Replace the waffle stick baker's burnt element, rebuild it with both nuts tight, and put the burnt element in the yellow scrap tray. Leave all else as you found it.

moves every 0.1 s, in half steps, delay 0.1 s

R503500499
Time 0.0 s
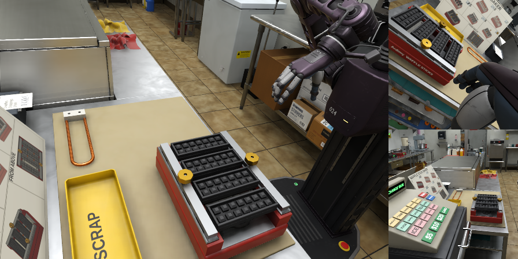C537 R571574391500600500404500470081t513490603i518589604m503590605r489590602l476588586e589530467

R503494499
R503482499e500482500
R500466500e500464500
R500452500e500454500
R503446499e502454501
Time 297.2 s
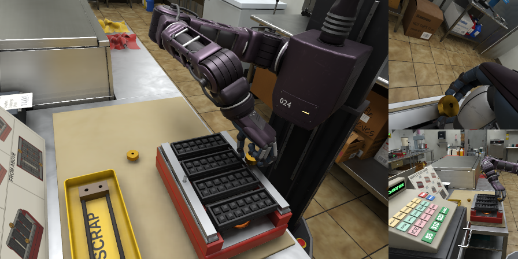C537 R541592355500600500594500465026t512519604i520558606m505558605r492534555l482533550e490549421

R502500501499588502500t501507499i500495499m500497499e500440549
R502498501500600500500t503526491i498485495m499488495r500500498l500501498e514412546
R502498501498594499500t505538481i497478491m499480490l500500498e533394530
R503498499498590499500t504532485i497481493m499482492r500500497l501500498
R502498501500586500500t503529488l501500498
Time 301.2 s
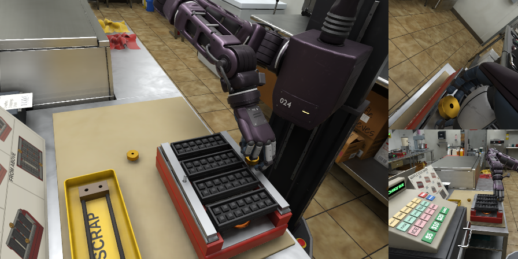C537 R541592356500600500566500425036t513515604i520564605m505564605r492533555l482532550e491540428

R504500500500402500500
R504500500500426500500t500504500i500496500m500495500
R503500499500472500500t500504500i500496500
R503500499499538502500i500496500m500496500
R502500501499584502500t500504499i499498500m500498499
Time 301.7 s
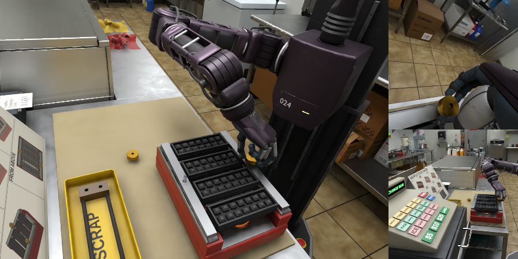C537 R541593355500600500589500455025t512520605i521558605m505558605r492533555l482532550e490549422

R504498501500600500500t503525491i498488496m500488495r500501498l500501499e510420547
R504498501500596500500t506540479i497479492m499480490r500500497l501500498e526400532
R504498500500590500500t507540478i497477491m499479490
R504498500498590499500t507538480r500500498l501500498e530434499
R504498500498594499500t507535483i496480493m503485494r500500498l500500498e524464482
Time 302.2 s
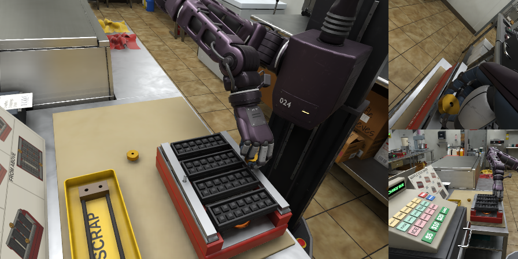C537 R541593356500600501529501404017t511524603i522557605m499551603r492534553l483533548e495529428

R507498498499600502500t506530486i496483494m505491496r500500498
R508498497499608502500t505522492i496486496m505494498r500500498l500500498
R508498497499612502500t504515495i497489497m503496499r500500498e569448426
R508498497497614501500t505511497i497492498m503498500r500500498l500501498e602424424
R508498497499614502500t505507498i498493498m502499500r500500498e631412428
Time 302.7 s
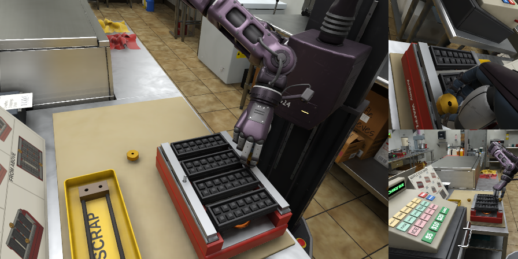C537 R541593356501600501441501420020t510523604i521557605m504554604r492534550l482533545e509518414

R506498496499614502500t506505499i498495499m502500500r500501498e642424437
R505498493499618502500m501500500l500501499
R504498495499616502500t506510498i498493498m501497499e569504439
R501498496499616502500t506516496i499490498m500494498r500501500e561510447
R501500496499604502500t504512497i499493498m500495498e573500460
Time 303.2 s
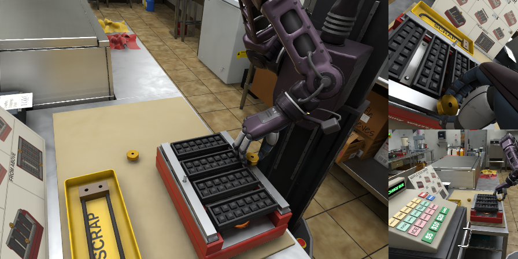C537 R542593356501600500400501506022t511521604i520557605m506555605r492535548l482535543e533510399

R504498495499572502500t500503500i500499500m499500500e563494475
R501498496499540502500t500498500i500503500m500503500r500499500
Rt500495500i500504500m500504500
Rt501493500i500506500m500507500r500499501l500499501
R501500498500502500500t502493500m500507500r500500503l500498502
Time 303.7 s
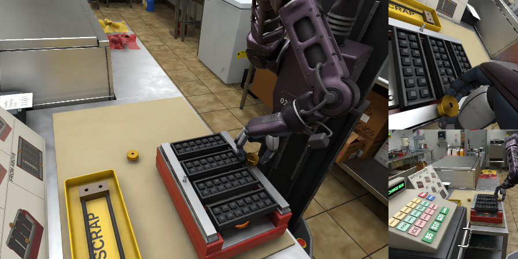C537 R542592355500600500408500539028t510519604i520560605m505559605r492534548l482535543e541510395

Rt502496500r500499503l500499505
R500500500500500500500m500502500r500499503
R500500500500498500500r500500504l501500503
R499500502500468500500l500500501e479498511
R501500503500426500500r500501503l500500501e441504524
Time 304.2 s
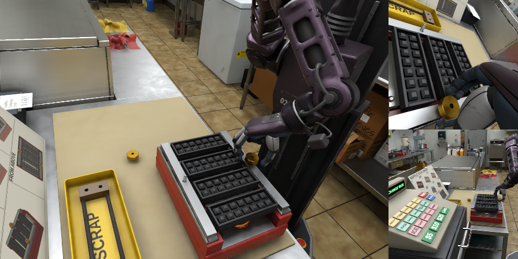C537 R542593355500600500406500533038t512514604i520564606m505565605r492533554l482533548e539510396

R499498502498398499500l500500501e425504540
R500498500498390499500e452482552
R502498501500388500500l500500501e464474561
R506498502500388500500e432498564
R502500501500388500500e398528565
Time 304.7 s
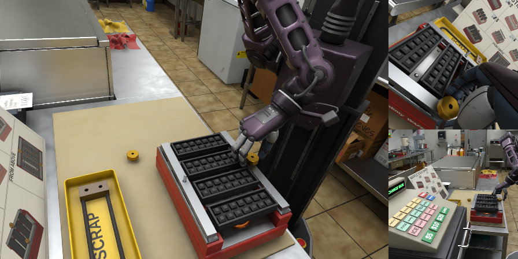C537 R542592355500600500412500452038t512514604i520564606m505565605r492534555l482533550e528507405

R497500501498390499500
R498500499501390498500
R502500501501390498500e430536571
R502500501500398500500
R500500500498412499500
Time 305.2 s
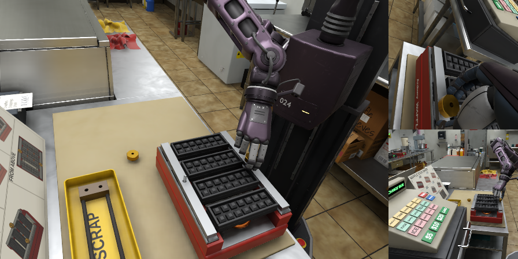C537 R542593356499600501499501400038t512514604i520564606m505565605r492534555l482533550e504517425

R499498497499422497500e469532525
R500498496499422497500e445574515
R501498496498420499500e429618505
R498502499500418500500t500506500i500494500m500495500e442626490
R500502500502406501500t500510500
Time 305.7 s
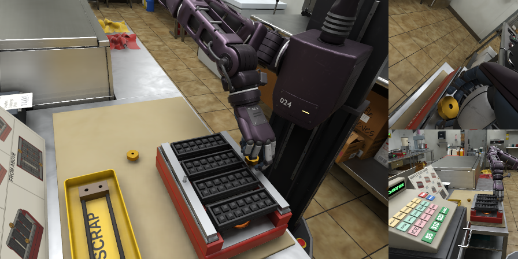C537 R541592356500600500563500422037t512515604i520563606m505564605r492534555l482533550e492537428

R503500499500400500500t500505500i500494500m500495500
R504500500498418499500t500504500i500499500m500495500
R502500501498454499500t500501500i500498500m500497500
R502500501499520502500t502521494i499488497m500490497r500500499l501500499e499484513
R502500501501574503500t504536483i498480493m499483492r499500497l501500498
